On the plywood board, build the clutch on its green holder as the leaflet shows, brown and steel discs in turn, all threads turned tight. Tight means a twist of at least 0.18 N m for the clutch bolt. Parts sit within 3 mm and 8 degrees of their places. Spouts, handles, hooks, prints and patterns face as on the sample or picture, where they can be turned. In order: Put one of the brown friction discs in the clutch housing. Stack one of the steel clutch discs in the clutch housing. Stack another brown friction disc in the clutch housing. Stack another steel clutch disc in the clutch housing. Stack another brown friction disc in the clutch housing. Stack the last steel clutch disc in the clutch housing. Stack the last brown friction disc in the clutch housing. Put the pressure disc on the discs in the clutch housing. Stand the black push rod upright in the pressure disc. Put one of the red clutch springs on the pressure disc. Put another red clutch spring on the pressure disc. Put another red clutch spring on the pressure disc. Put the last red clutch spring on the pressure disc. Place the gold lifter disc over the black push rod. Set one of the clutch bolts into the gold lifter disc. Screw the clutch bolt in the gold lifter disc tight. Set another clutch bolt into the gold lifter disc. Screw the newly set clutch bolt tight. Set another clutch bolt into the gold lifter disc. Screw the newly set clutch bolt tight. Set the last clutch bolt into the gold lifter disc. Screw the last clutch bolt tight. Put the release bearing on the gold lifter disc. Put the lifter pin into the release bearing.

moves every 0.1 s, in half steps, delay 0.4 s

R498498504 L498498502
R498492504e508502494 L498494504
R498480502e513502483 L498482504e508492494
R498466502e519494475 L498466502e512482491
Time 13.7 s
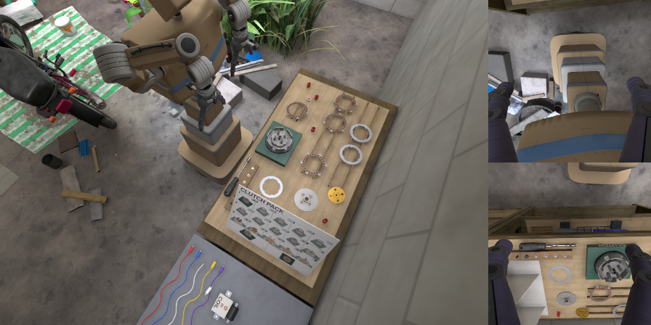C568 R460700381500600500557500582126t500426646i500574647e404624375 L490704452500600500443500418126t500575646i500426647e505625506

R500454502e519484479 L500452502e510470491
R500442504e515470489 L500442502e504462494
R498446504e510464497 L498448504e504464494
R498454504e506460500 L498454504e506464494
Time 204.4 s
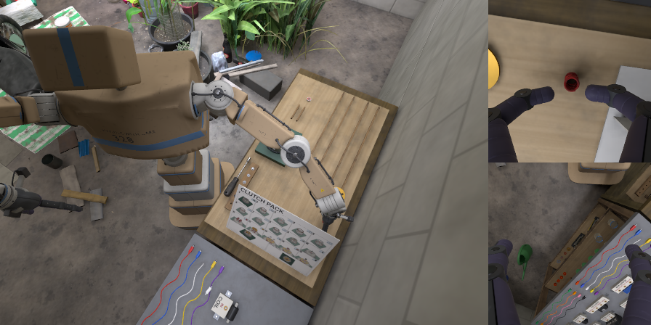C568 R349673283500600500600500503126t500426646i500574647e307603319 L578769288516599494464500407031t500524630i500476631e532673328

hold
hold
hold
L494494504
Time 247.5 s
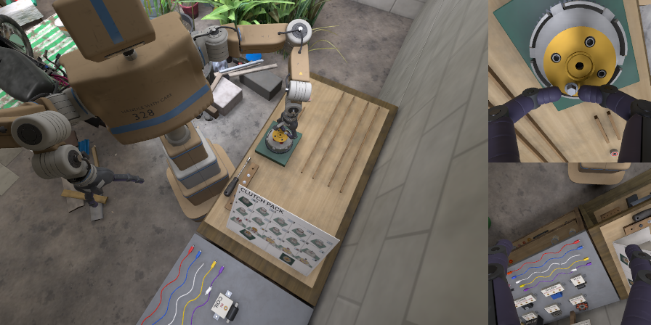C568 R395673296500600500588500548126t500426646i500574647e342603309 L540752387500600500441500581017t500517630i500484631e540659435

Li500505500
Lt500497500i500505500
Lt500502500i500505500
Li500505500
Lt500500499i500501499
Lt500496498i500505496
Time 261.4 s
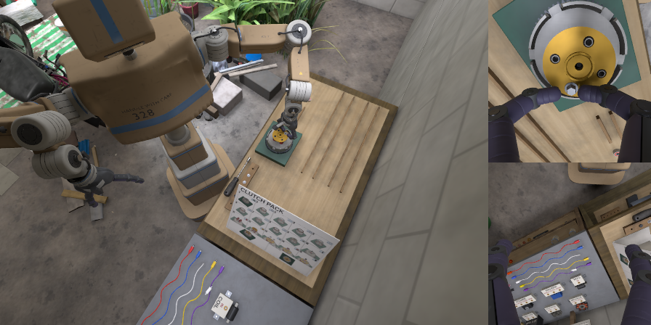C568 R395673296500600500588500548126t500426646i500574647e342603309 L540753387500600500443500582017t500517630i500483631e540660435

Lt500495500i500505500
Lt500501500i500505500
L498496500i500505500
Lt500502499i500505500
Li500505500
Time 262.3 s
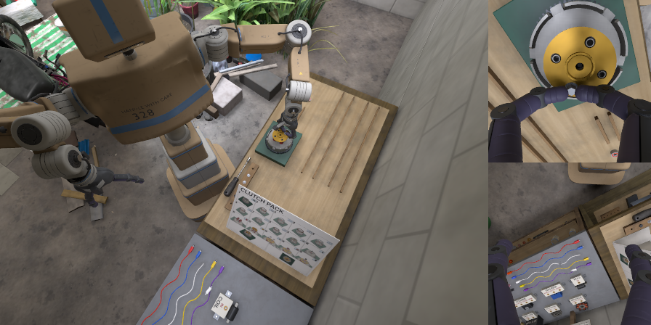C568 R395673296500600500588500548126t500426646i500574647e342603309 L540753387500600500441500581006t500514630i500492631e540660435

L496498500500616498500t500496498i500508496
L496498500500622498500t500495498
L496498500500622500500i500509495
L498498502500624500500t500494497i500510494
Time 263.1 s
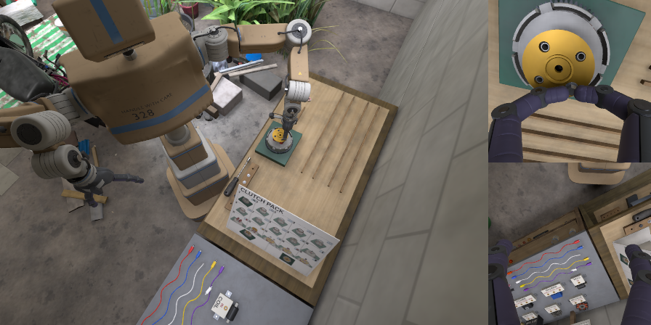C568 R395673296500600500588500548126t500426646i500574647e342603309 L539753387500600500535500594004t500513630i500492631e540659435

L498498500500622500500t500491495i500514492
L498498500500620500500
L498496500498622500500i500515490e502494496
L498498500498620500500
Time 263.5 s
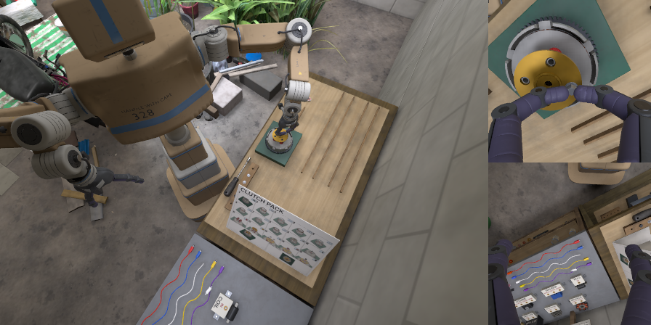C568 R395673296500600500588500548126t500426646i500574647e342603309 L539753388500600500590500544004t500512630i500492631e540658435

L498498498498622500500
L498496498500624500500
L498496498500622500500e503492490
L498498498500622500500t500490494i500516490
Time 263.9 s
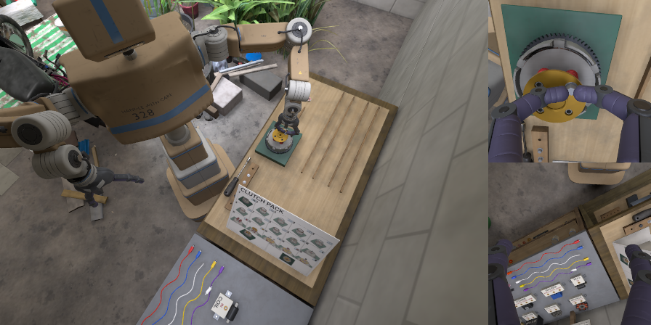C568 R395673296500600500588500548126t500426646i500574647e342603309 L539753388500600500591501459004t500512630i500491631e540657435

L498498498498622500500
L498496498498624500500
L498496498498622500500
L496498498500622500500e501492490
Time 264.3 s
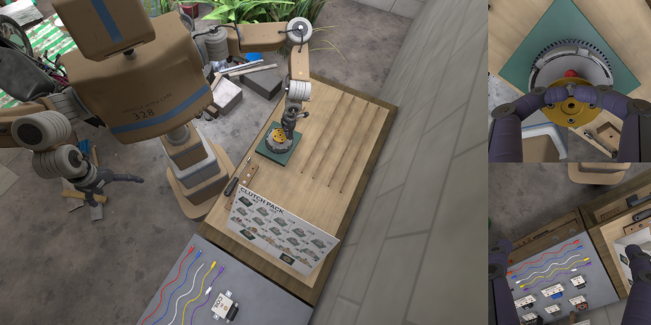C568 R395673296500600500588500548126t500426646i500574647e342603309 L539753388499600501517501401004t500512630i500491631e541656434

L496498498500620500500
L496496498500614500500
L496496498498574500500
L496498500498530500500
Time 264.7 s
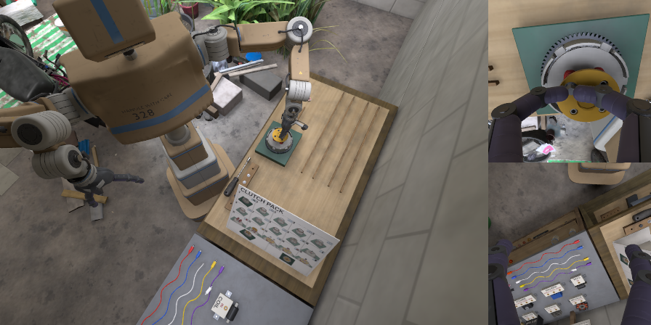C568 R395673296500600500588500548126t500426646i500574647e342603309 L540753388499600500444500417004t500512630i500491631e541656434

hold
hold
L496498500500496500500t500493495i500512492
L496496500500494500500t500498499i500505498
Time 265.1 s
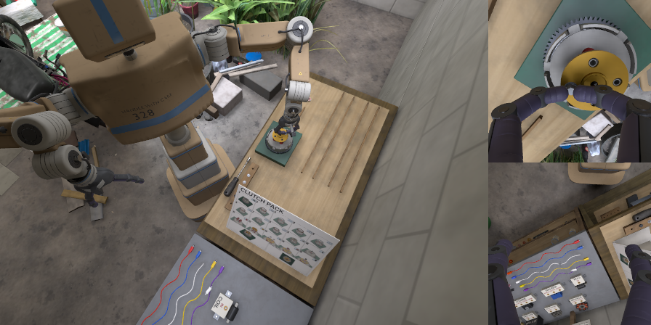C568 R395673296500600500588500548126t500426646i500574647e342603309 L540753388500600501401500487004t500512630i500491631e541655433

L496496500500484500500t500501500i500499500
L496498500500466500500t500503500i500497500
L496498500500432500500t500506500i500494500
Re506500500 L496498502500402500500t500504500i500492500e500500496
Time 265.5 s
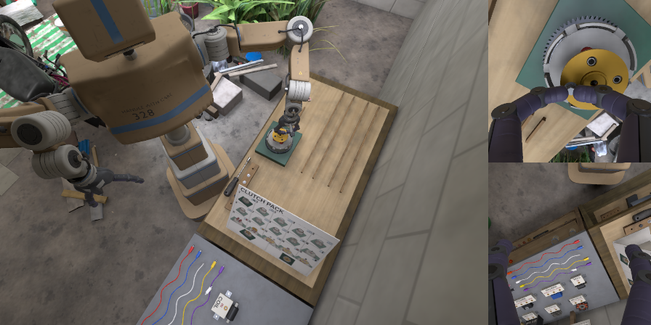C568 R395673296500600500588500548126t500426646i500574647e342603309 L540753388500600500401500489004t500512630i500491631e541655434

L498496504500386500500i500494500
L498496502500380500500i500498500
L496496502502382500500i500500499
L496496500502382500500
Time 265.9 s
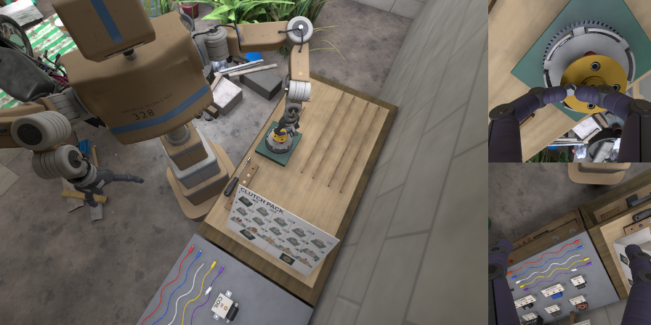C568 R395673296500600500588500548126t500426646i500574647e342603309 L540753388499600500404499472008t500514630i500490631e541655434

L496496500500380498500
L496498502500380498500e502500498
L494498502500380500500
L496496500500382500500
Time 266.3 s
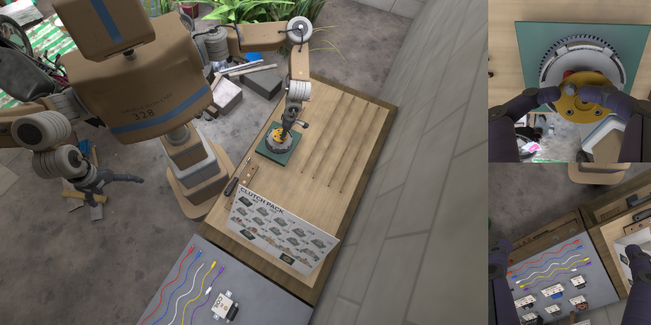C568 R395673296500600500588500548126t500426646i500574647e342603309 L540753388499600500463500407017t500517630i500484631e541656434

L496496500500380500500
L496496498500382500500
L496498500500380500500
L498498500500382500500e502496496
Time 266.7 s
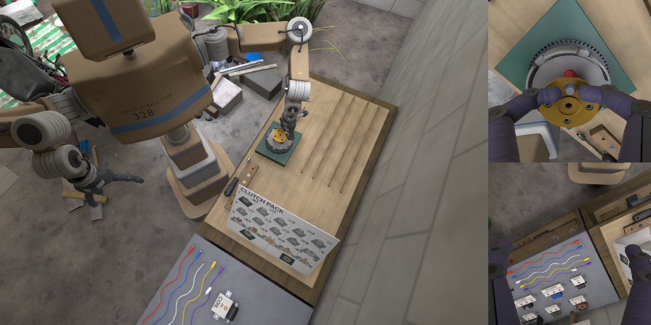C568 R395673296500600500588500548126t500426646i500574647e342603309 L539753388500600500546500411016t500517630i500484630e541657435

L498496500500380500500
L498496498500382500500
L496496500500382500500
L498496500500380500500
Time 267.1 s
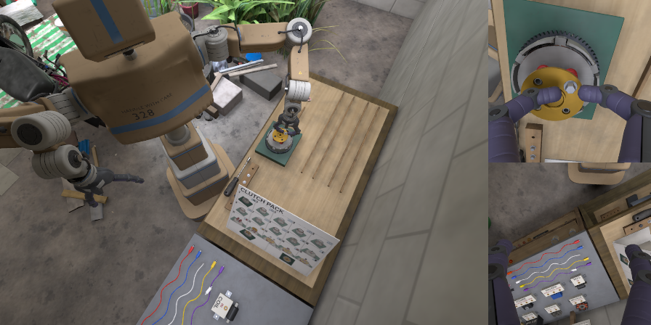C568 R395673296500600500588500548126t500426646i500574647e342603309 L539753388500600500597500475016t500517630i500484630e540658435

L498496500500384500500
L498498500500382500500
L498498500500380500500
L498496500500380500500e502500492
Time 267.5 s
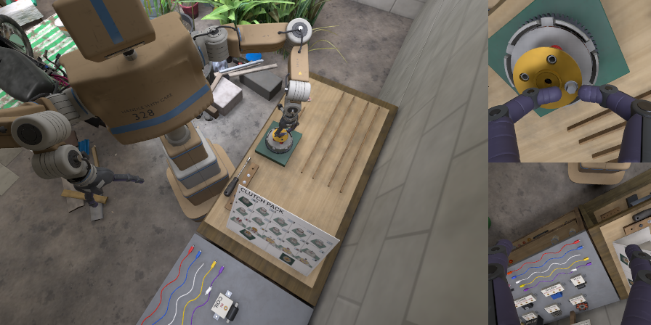C568 R395673296500600500588500548126t500426646i500574647e342603309 L539753387500600500582500558016t500517630i500484630e540658435

L498496500500380500500
L498496500500390500500
L498498502500428500500
L498496502500474500500
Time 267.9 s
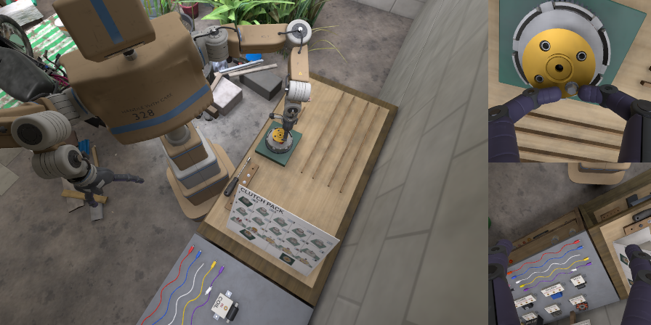C568 R395673296500600500588500548126t500426646i500574647e342603309 L539753387500600500512500599016t500517630i500484630e540660435

hold
hold
Lt500495500i500505500
hold
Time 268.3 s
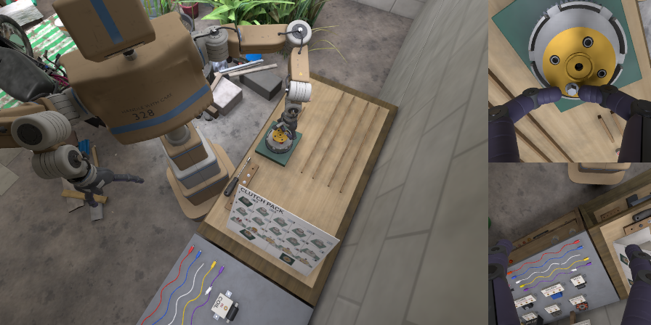C568 R395673296500600500588500548126t500426646i500574647e342603309 L539753387500600500445500584016t500517630i500484630e540660435

Lt500495500
Lt500497500i500505500
Lt500502500i500505500
Li500505500
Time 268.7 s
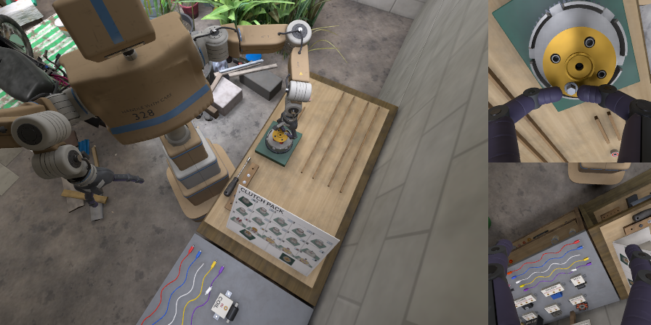C568 R395673296500600500588500548126t500426646i500574647e342603309 L539753387500600500441499581012t500514630i500486630e540660435

Lt500500499i500501500
Lt500495498i500505497
Lt500491496i500510493
Lt500490494i500514490
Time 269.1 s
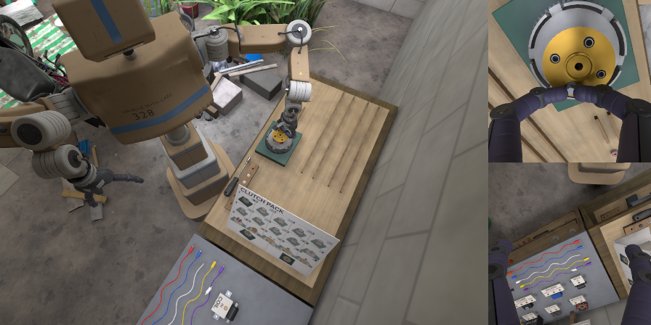C568 R395673296500600500588500548126t500426646i500574647e342603309 L539753387500600500441500581005t500513630i500491631e540660435

L496498500500506500500
L496498500500546500500t500489494i500516490
L496498500500590500500
L496498500498612500500e502492494
L496498500498618500500
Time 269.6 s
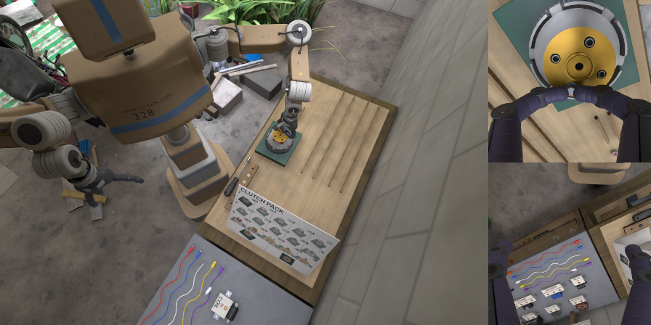C568 R395673296500600500588500548126t500426646i500574647e342603309 L539753387500600500442500581004t500512630i500491631e540660435

L496498500500618500500
L496498500500620498500
L498498500500616498500
L498498500500618500500
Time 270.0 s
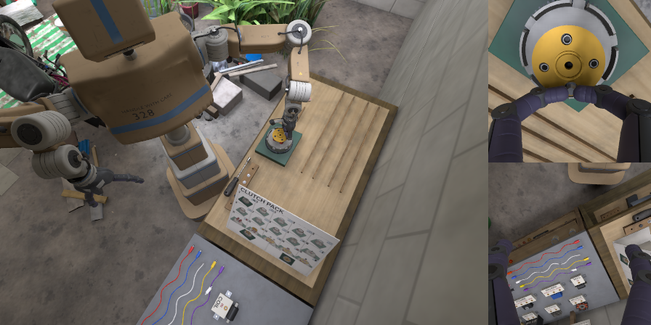C568 R395673296500600500588500548126t500426646i500574647e342603309 L539753387500600500490500599004t500512630i500491631e540659435

L498498500500618500500
L498498500500618500500e502492494
L498498500500618500500
L498498500500620500500
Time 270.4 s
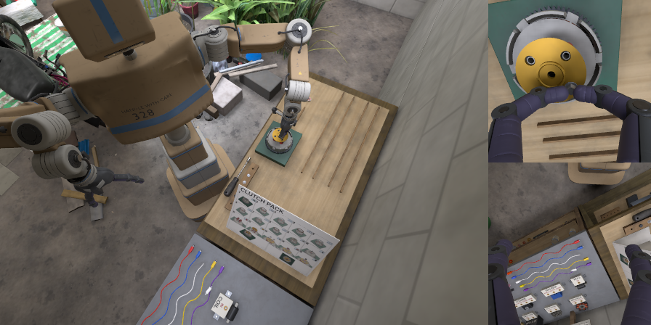C568 R395673296500600500588500548126t500426646i500574647e342603309 L539753388500600500567500574004t500512630i500491631e540659435

L498498500498618500500
L498498500498616500500
L498498498500618500500e500492494
L498496498500618500500
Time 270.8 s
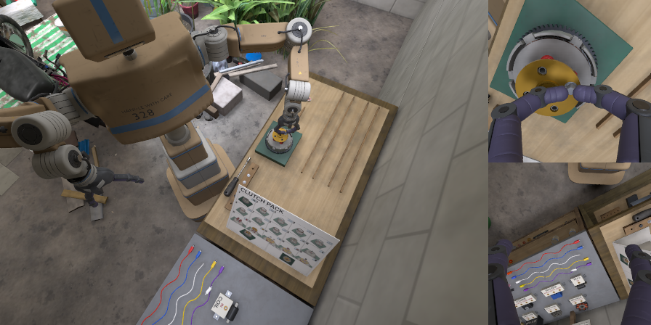C568 R395673296500600500588500548126t500426646i500574647e342603309 L539753388500600500600500498004t500512630i500491631e541658435

L498496498500618500500
L498498498498608500500
L496498500498572500500
L496498500500528498500
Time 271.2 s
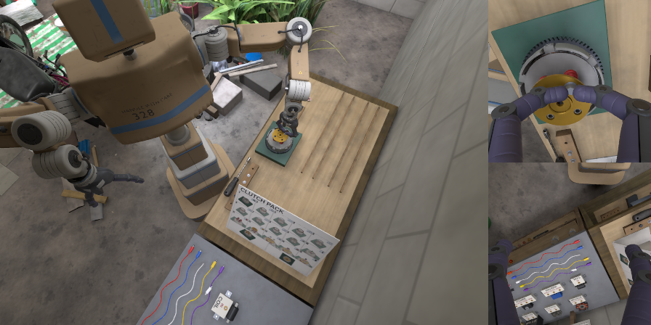C568 R395673296500600500588500548126t500426646i500574647e342603309 L539753388499600500566500425004t500512630i500491631e541657435

hold
L496498498500500500500
hold
hold
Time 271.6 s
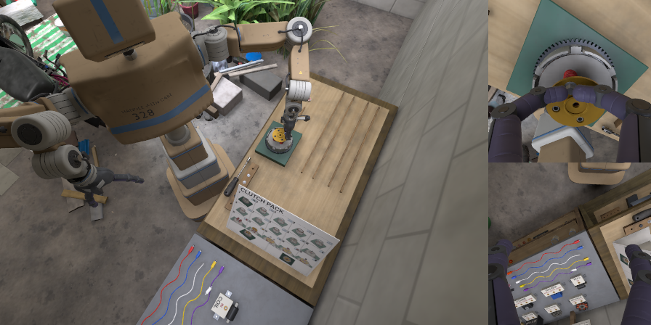C568 R395673296500600500588500548126t500426646i500574647e342603309 L539753388499600500500500400004t500511631i500491631e541657435

L496498500500522500500t500488492i500519486
L496498500500546500500t500483487i500527478
L496498500500566500500t500481485i500529475e502492494
L498498500498576500500t500480485i500530474
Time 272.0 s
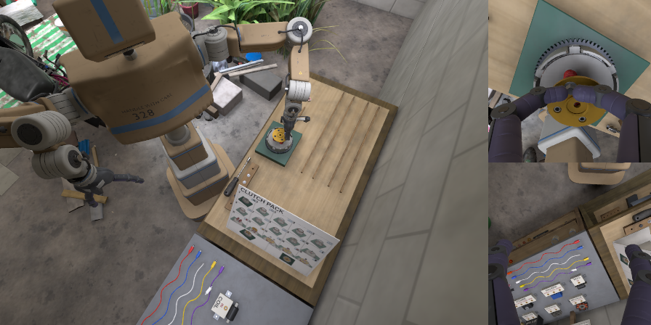C568 R395673296500600500588500548126t500426646i500574647e342603309 L539753388500600500497500400004t500511631i500491631e541657434

L498496500500582500500
L498498500500582500500
L498498500500576500500
L498498500500568500500
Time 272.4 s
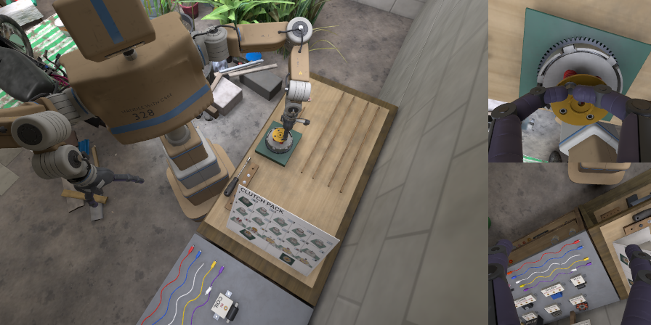C568 R395673296500600500588500548126t500426646i500574647e342603309 L540753388500600500469500405004t500511630i500491631e541656434

L498498500500564500500
L498498500500558500500
L496498500500538500500
hold
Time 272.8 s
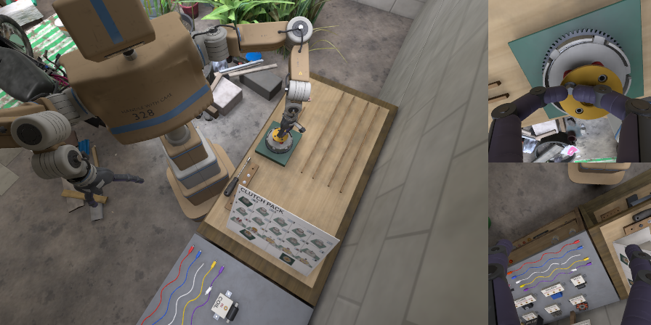C568 R395673296500600500588500548126t500426646i500574647e342603309 L540753388500600500423500436004t500511631i500491632e541655434

L496498500500504500500
hold
hold
Lt500484488i500525481
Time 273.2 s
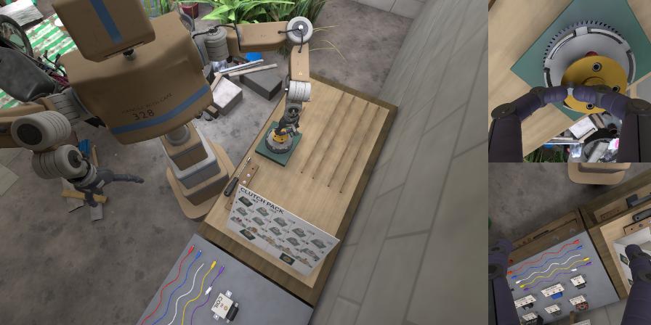C568 R395673296500600500588500548126t500426646i500574647e342603309 L540753388500600501405500468004t500511631i500490632e541655433

Lt500494497i500510495
Lt500501500i500499500
Lt500503500i500497500
Lt500506500i500495500
Lt500509499i500488499
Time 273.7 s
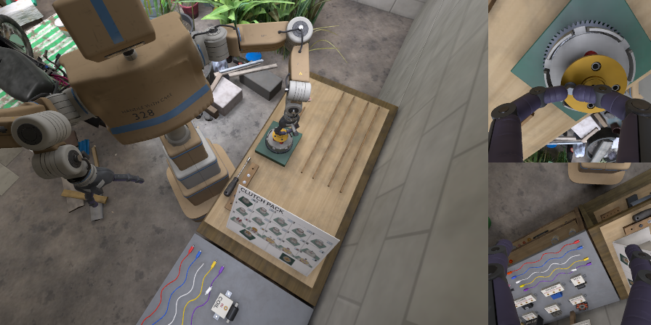C568 R395673296500600500588500548126t500426646i500574647e342603309 L540753388500600501404500471004t500511631i500490632e541655433

L498496502t500506499i500491499
Li500495499
hold
hold
